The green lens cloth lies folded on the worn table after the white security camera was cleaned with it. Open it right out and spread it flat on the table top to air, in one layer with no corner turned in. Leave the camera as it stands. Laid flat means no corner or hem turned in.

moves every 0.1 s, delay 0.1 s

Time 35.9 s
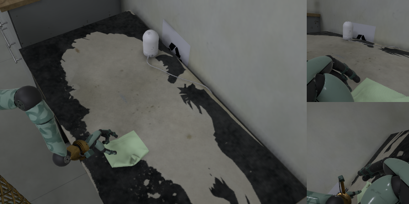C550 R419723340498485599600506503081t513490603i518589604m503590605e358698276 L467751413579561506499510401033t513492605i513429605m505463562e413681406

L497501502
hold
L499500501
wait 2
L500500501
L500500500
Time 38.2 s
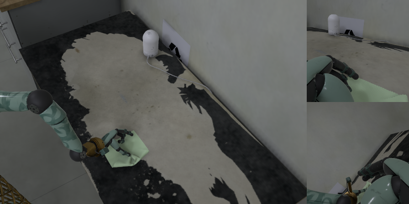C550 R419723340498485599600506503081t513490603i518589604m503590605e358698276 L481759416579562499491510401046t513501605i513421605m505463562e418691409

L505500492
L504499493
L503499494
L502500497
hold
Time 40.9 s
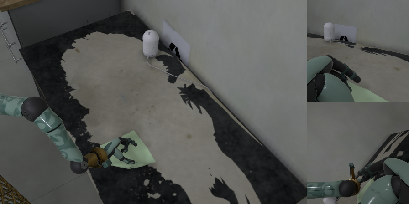C550 R419723340498485599600506503081t513490603i518589604m503590605e358698276 L481750404579561501491513401030t513490605i513432606m505463561e415688403

L464500508t499503499i499497499m500500501
L467500507499499501500t500501500
L475500506499499501500
L483500505i500499500
L491500503
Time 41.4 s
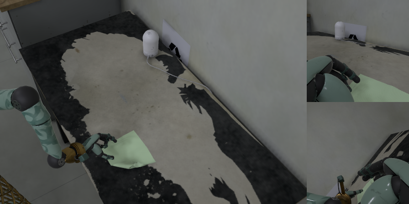C550 R419723340498485599600506503081t513490603i518589604m503590605e358698276 L465749407579562500491511401033t513492604i513429605m505463562e411680404

hold
hold
L506502505499501500500t500501500i500498500
L514504510t500504500i500496500
L522506514500502500500i500495500
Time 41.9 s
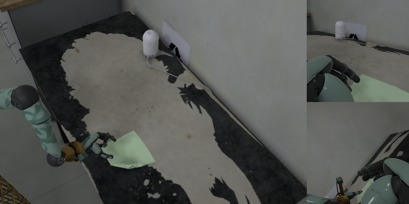C550 R419723340498485599600506503081t513490603i518589604m503590605e358698276 L468750408579562499490510401036t513493604i513428605m505463562e412681406

L528507517500503500500t500504500
L529507518500504500500t500505500i500496500
L526507516500504499500
L518508510t500503500i500497500
L510509505500501500500
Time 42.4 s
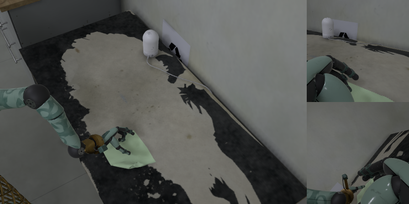C550 R419723340498485599600506503081t513490603i518589604m503590605e358698276 L483755416579562494485510402045t513500604i513422605m505463562e417688411

L505510500
L503510497
L500507494
L498504492
L497502491
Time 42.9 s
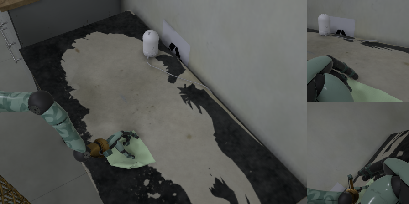C550 R419723340498485599600506503081t513490603i518589604m503590605e358698276 L484759413578562494485510402046t513500604i513421605m505463562e418693409

L496500490
L496499491
L497500491
L497500491
L497500491
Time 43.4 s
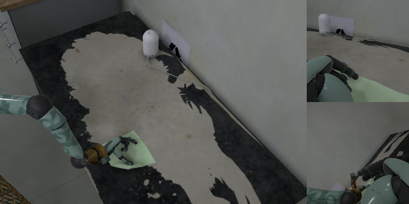C550 R419723340498485599600506503081t513490603i518589604m503590605e358698276 L483759407578562494485510402046t513500604i513421605m505463562e418693406

L496500491
L497500492
L498500496
hold
hold
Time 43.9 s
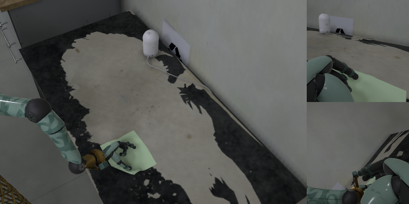C550 R419723340498485599600506503081t513490603i518589604m503590605e358698276 L482759404578562494485510402046t513500604i513421605m505463562e417694404

hold
L499494500
L498489499499500500500
L497487496497500500500
L495488493496500500500
L492490487494500501500
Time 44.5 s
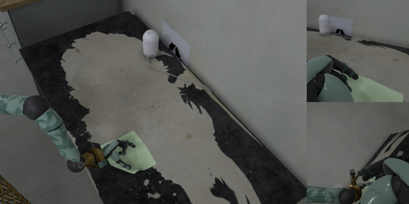C550 R419723340498485599600506503081t513490603i518589604m503590605e358698276 L482754402578562492485507401046t513500604i513421605m505463562e416689405

L490493482492500501500e495492494
L491495483493500501500
L493496488495500501500
L496498495
hold
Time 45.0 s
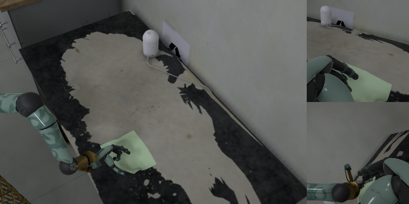C550 R419723340498485599600506503081t513490603i518589604m503590605e358698276 L478751394577562486485496401046t513500605i513421605m505463562e414685403

hold
hold
L493501503499501500500
L486502504498501500500
L479503506497502500500
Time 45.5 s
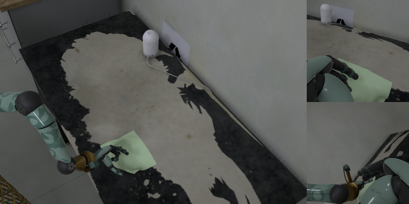C550 R419723340498485599600506503081t513490603i518589604m503590605e358698276 L475752394577562484484495401046t513500605i513421605m505463562e413684403

L476503507496502501500
L480503506496501501500
L485503505497501501500
L492502503
hold
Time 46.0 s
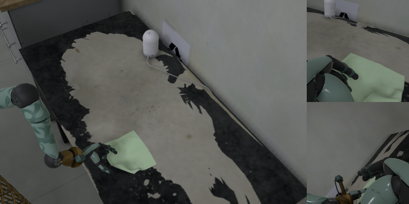C550 R419723340498485599600506503081t513490603i518589604m503590605e358698276 L466753396576562478481489402046t513500605i513421605m505463562e412680406

hold
hold
L498503499499503499500
L496506497499506498500
L495509496498507497500
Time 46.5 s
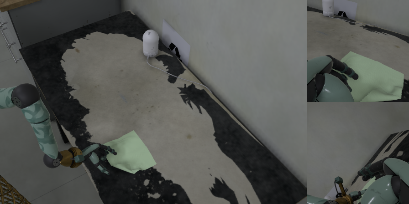C550 R419723340498485599600506503081t513490603i518589604m503590605e358698276 L465754395575560475477489403046t513500605i513421605m505463562e412680405

L495511494498508497500
L497510494499506498500
L501507495499503499500
L504505496
L505502496
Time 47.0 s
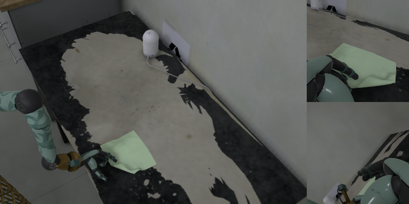C550 R419723340498485599600506503081t513490603i518589604m503590605e358698276 L465759391575557467468487406046t513500605i513421605m505463562e414684404

L506501496
L506500496
L506500496
L506500496
L506500496
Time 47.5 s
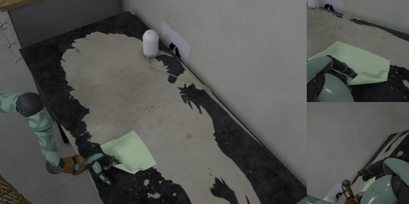C550 R419723340498485599600506503081t513490603i518589604m503590605e358698276 L469759389575557467468487406046t513500605i513421605m505463562e414686403

L506500497
L503499499
hold
L499500501
hold
L499499501
